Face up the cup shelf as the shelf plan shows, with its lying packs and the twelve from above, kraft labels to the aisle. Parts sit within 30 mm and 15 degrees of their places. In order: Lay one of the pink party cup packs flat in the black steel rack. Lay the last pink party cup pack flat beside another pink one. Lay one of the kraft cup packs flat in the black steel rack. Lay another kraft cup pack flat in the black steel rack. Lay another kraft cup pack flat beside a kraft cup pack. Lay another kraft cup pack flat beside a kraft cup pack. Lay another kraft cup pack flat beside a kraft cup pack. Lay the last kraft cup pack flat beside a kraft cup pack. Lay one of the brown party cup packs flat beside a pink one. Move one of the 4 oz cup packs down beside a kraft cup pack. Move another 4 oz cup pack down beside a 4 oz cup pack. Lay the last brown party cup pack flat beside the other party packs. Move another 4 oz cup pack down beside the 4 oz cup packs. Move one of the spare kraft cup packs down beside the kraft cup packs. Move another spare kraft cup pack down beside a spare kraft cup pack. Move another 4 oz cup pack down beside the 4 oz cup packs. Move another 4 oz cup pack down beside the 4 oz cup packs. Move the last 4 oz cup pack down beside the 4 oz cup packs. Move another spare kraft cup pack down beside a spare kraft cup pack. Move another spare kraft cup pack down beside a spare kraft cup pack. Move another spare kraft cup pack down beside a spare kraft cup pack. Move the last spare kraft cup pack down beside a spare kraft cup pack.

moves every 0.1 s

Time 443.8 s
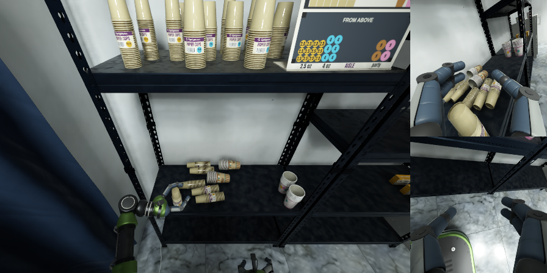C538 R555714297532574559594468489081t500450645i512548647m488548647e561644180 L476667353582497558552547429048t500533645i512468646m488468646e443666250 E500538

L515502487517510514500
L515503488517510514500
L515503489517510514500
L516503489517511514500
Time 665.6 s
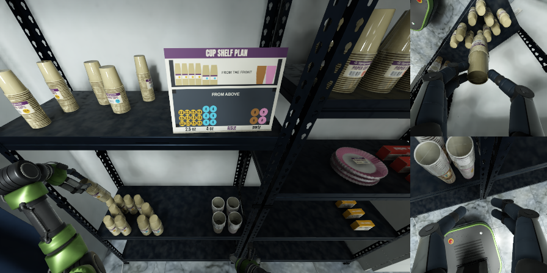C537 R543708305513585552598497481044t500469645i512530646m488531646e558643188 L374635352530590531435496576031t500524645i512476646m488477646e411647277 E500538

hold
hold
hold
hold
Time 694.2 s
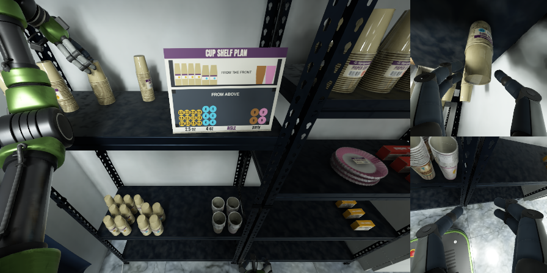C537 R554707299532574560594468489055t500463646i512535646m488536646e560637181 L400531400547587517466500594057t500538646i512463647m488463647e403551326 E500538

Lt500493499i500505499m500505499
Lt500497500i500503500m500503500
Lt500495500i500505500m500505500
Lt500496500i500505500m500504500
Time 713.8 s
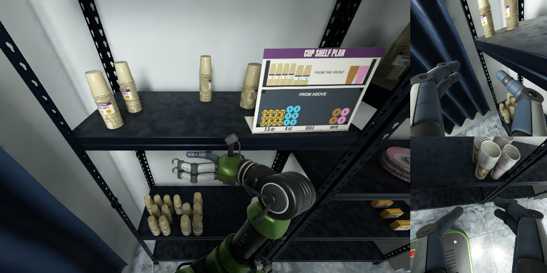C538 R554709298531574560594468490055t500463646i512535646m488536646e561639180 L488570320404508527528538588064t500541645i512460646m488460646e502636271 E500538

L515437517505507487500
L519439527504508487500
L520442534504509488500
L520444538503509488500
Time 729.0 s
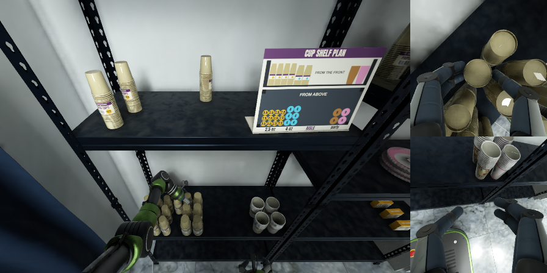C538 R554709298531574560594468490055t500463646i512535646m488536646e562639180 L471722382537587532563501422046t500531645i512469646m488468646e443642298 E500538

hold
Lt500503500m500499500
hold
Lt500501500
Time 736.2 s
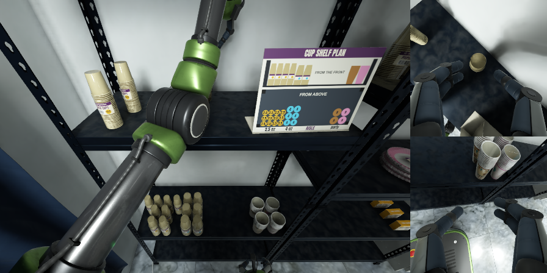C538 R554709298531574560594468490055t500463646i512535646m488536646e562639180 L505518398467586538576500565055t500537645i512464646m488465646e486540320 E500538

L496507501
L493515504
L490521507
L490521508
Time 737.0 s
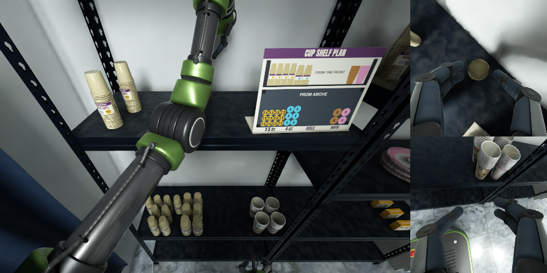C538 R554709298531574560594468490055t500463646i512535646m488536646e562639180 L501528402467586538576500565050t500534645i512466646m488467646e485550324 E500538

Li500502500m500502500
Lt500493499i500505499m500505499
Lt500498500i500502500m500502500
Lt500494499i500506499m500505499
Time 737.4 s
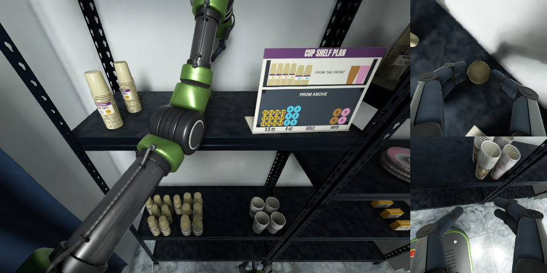C538 R554709298531574560594468490055t500463646i512535646m488536646e562639180 L501530403467586538576500565041t500529644i512471646m488471646e484552324 E500538

Lt500497501i500504501m500504501
hold
Lt500497501i500504501m500503501
Lt500502500i500505500m500505500
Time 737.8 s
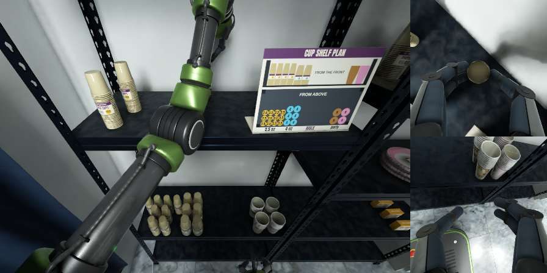C538 R554709298531574560594468490055t500463646i512535646m488536646e562639180 L501530403467586538576500565035t500527645i512474647m488474647e484552324 E500538

Lt500499500i500502500m500501500
Lt500493498i500505498m500505498
Lt500485496i500508497m500507498
Lt500483495i500511497m500510497
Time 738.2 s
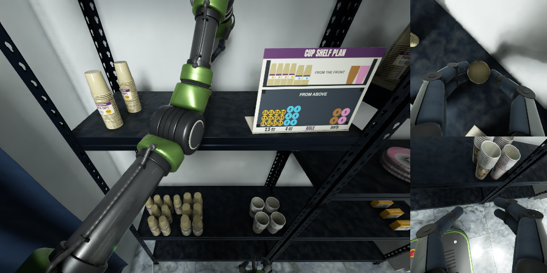C538 R554709298531574560594468490055t500463646i512535646m488536646e562639180 L501530403467586538576500565033t500525645i512476646m488475646e484552324 E500538

Lt500485495i500511497m500511497
Li500512497m500512497
hold
Lt500487496
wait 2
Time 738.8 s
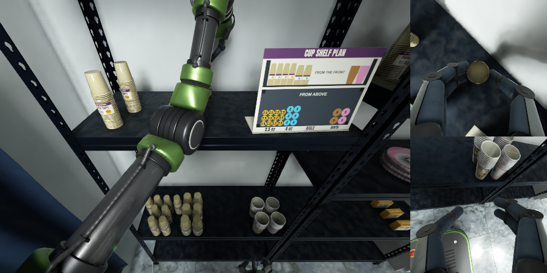C538 R554709298531574560594468490055t500463646i512535646m488536646e562639180 L501530403467586538576500565032t500524644i512476647m488475646e484552324 E500538

L499489497501499500500
L500479493502498501500
L502473481505495504500
L505474466509491507500
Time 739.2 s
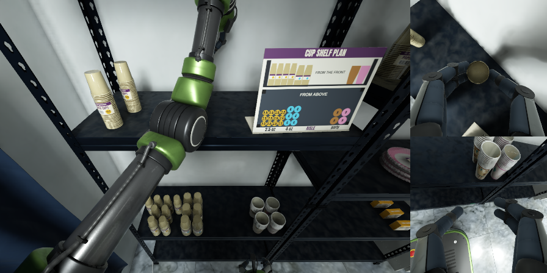C538 R553709295532574560594468489055t500463646i512535646m488536646e559639176 L502524397464584540575500567032t500524644i512476647m488475646e485548321 E500538

L507479450512487510500
L507484440513485512500
L504490433514484512500
L500495429514484512500
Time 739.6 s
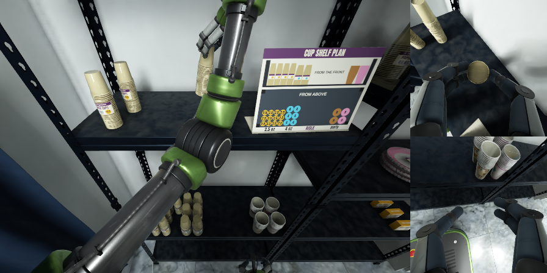C538 R554709298531574560594468490055t500463646i512535646m488536646e561639180 L503519381447572545562497578032t500524644i512476647m488475646e499557316 E500538

L497500427513484512500
L496505426511485513500
L496509427508486513500
L495513428506487513500
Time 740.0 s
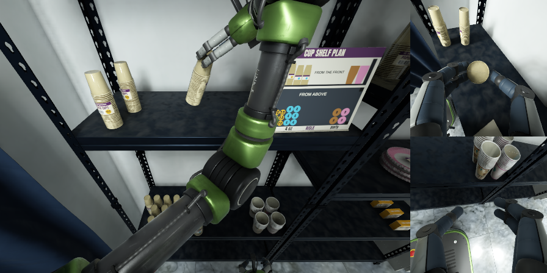C538 R554709298531574560594468490055t500463646i512535646m488536646e561639180 L502520357431558544549494587032t500524644i512476647m488475646e514571304 E500538

L494515429504487512500
L493518429502488512500
L492521431500489511500
L491526434499490511500
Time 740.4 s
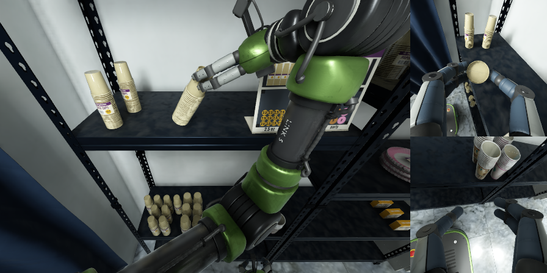C538 R554709298531574560594468490055t500463646i512535646m488536646e561639180 L500525337420548537540496592032t500524644i512476647m488475646e523583291 E500538

L490537442498491510500
L490548453497492509500
L490559469497495507500
L490566484497498505500
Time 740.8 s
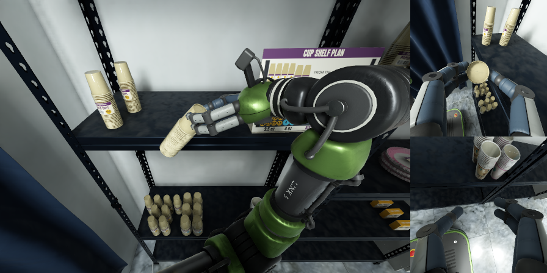C538 R554709298531574560594468490055t500463646i512535646m488536646e561639180 L497542320413539529532503595032t500524644i512476647m488475646e523601280 E500538

L491568495498501504500
L492565501498504502500
L493556504498505501500
L495544505497505500500
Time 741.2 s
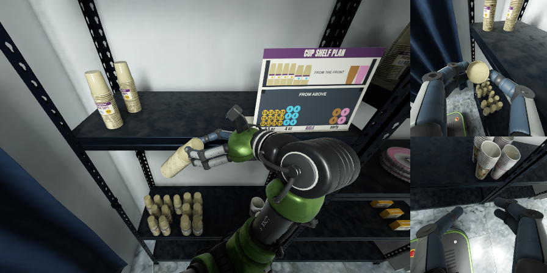C538 R554709298531574560594468490055t500463646i512535646m488536646e561639180 L495563320413537531536506593032t500524644i512476647m488475646e514622275 E500538

L497527504498504500500
L498513502
hold
hold
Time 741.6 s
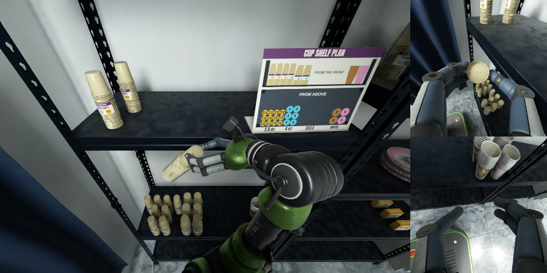C538 R554709298531574560594468490055t500463646i512535646m488536646e561639180 L495569321414538533539507592032t500524644i512476647m488475646e510627273 E500538

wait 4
L499500500
hold
hold
hold
B499501500
B494507500
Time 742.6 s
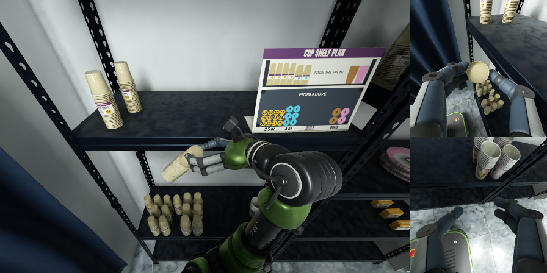C538 R554709298531574560594468490055t500463646i512535646m488536646e561639180 L494569322414538533538507592032t500524644i512476647m488475646e510627273 E500538

B485518500
B475530501
B469537501
B468538501
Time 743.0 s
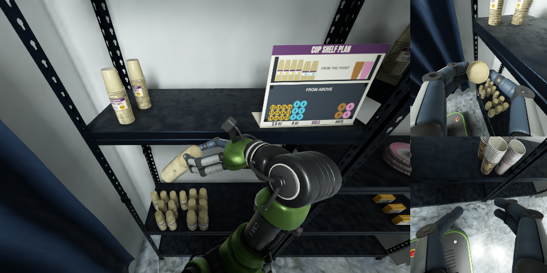C539 R547711294532574560594468489055t500463646i512535646m488536646e554641176 L488571319414538534540508592032t500524644i512476647m488475646e503629270 E500538

L498499498 B473532500
B482521500
hold
hold
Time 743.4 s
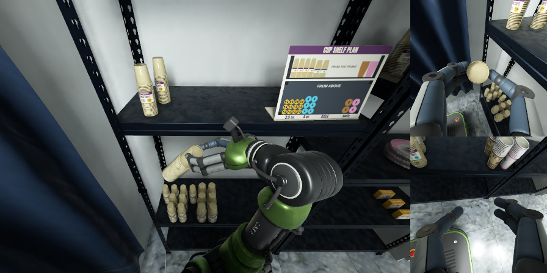C537 R555707301532573560594468489055t500463646i512535646m488536646e562638184 L495567325414538534539507592032t500524644i512476647m488475646e512626278 E500538

Lt500488497i500513496
hold
hold
hold
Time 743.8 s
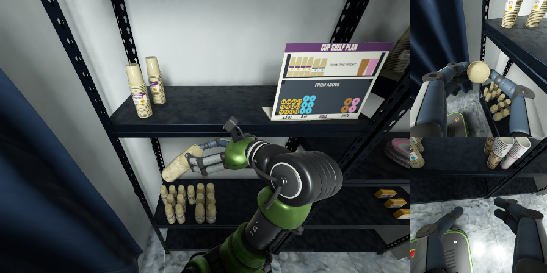C539 R556713296531574560594468490055t500463646i512535646m488536646e563643178 L496572320413538533538508592032t500525645i512476646m488476646e511630271 E500538

hold
hold
hold
hold
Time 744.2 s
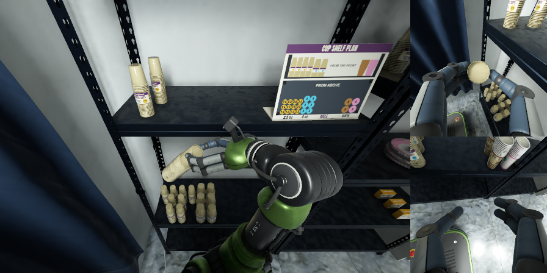C538 R557712296531574560594468490055t500463646i512535646m488536646e564642179 L497571320414538533538507592032t500525645i512476646m488476646e513630272 E500538

hold
hold
L498511506499505499500
L498523515497510498500
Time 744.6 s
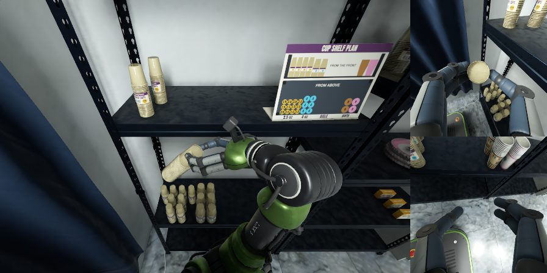C538 R557712296531574560594468490055t500463646i512535646m488536646e564642178 L497571320414538533539507592032t500525645i512476646m488476646e512630272 E500538

L497536523495515498500
L496543527493519497500
L495547528492521496500
L495548527491521496500
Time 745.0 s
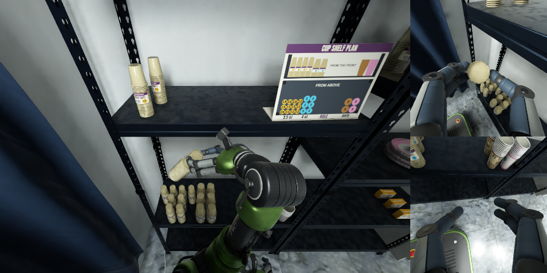C538 R556712296531574560594468490055t500463646i512535646m488536646e564642178 L497586329423543547557512581032t500525645i512476646m488476646e502639272 E500538

L495547525490521496500
L495546524490521497500
L494544523489521497500
L493544522489521498500
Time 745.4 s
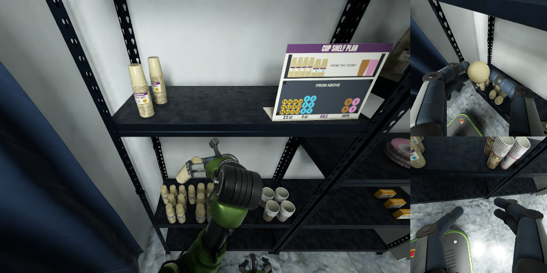C538 R557712296531574560594468490055t500463646i512535646m488536646e564642178 L496602338438552558575519563032t500525645i512476646m488476646e489648272 E500538

L493543521489521498500
L493543520489521498500
L493543519489521498500
L493544518489522498500
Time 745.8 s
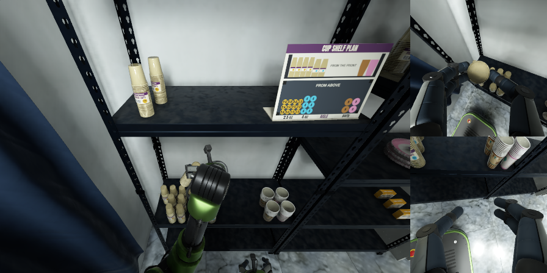C538 R557712296531574560594468490055t500463646i512535646m488536646e564642178 L494617346454561564588524541032t500525645i512476646m488476646e477654271 E500538

L493544518490522498500
L492544518490522499500
L492544518490522499500
L491545518490522499500
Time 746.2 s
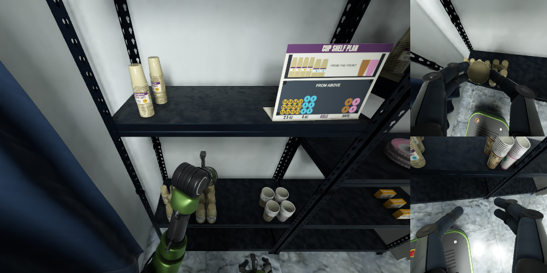C538 R557712296531574560594468490055t500463646i512535646m488536646e565642178 L492632352471570566595526514032t500525645i512476646m488476646e466658269 E500538

L491545517490522498500
L491545517491522498500
L490546516491522498500
L490546516492522498500
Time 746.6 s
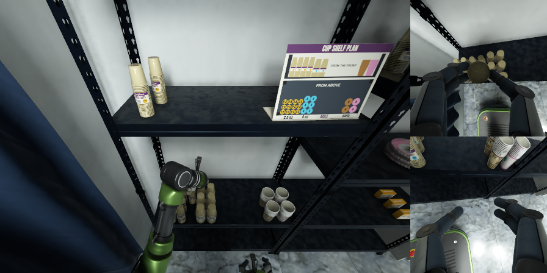C538 R557712296531574560594468490055t500463646i512535646m488536646e565642178 L490648358489577563596525486032t500525645i512476646m488476646e458660267 E500538

L489547516492522498500
L489547515492522498500
L489548515492522497500
L488549514492522497500
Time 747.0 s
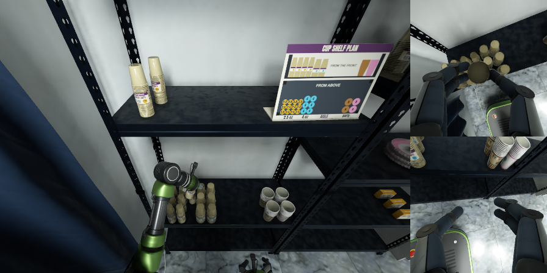C538 R557712296531574560594468490055t500463646i512535646m488536646e565642178 L486664364506583555589520460032t500525645i512476646m488476646e453660268 E500538

L487552514492521496500
L487554513492521496500
L488556512493520496500
L490557510494519497500
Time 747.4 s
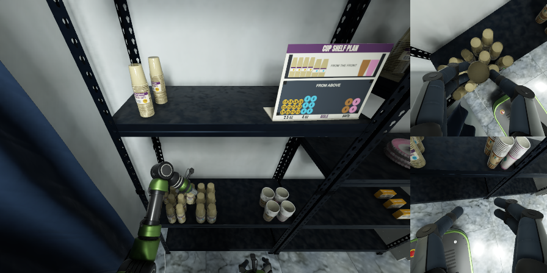C538 R557712296531574560594468490055t500463646i512535646m488536646e565642178 L483681368521587545579512440032t500525645i512476646m488476646e450658273 E500538

L491554510495517497500
L492550509495515497500
L493545511496514497500
L494541513497512497500
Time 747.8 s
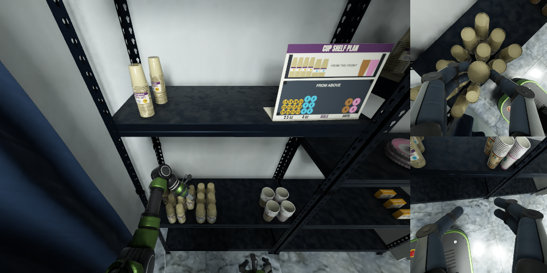C538 R557712296531574560594468490055t500463646i512535646m488536646e565642178 L480701372534588533564504424032t500525645i512476646m488476646e449655281 E500538

L495536515498510497500
L496531514499509498500
L497521510
L498511505500503500500
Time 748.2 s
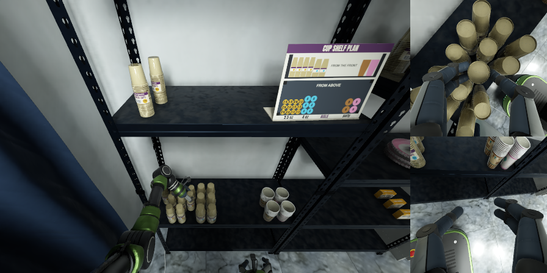C538 R557712296531574560594468490055t500463646i512535646m488536646e565642178 L479712377540588528556501417032t500525645i512476646m488476646e448649291 E500538

L500503501500501500500
hold
hold
L500499499
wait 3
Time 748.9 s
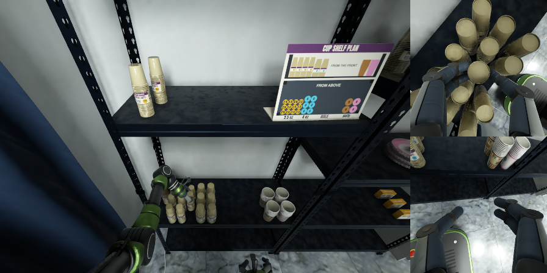C538 R557712296531574560594468490055t500463646i512535646m488536646e565642178 L479713377540588527555501416032t500525645i512476646m488476646e448648292 E500538

hold
L501499499
hold
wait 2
L500505499500501499500
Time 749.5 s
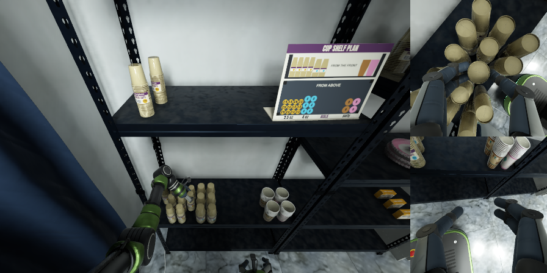C538 R557712296531574560594468490055t500463646i512535646m488536646e565642178 L479713377540588527555501416032t500525645i512476646m488476646e448648292 E500538

L500510499500502499500
L500514500500502499500
L500514500500502499500
L500512499
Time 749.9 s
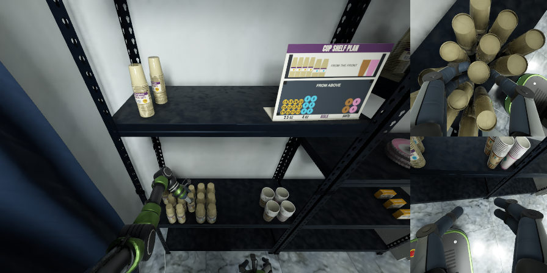C538 R557712296531574560594468490055t500463646i512535646m488536646e565642178 L479718377542587526553500415032t500525645i512476646m488476646e447646294 E500538

L500510499
L500508499
L500506499t500489497i500509498m500508498
Lt500496499i500503499m500503499
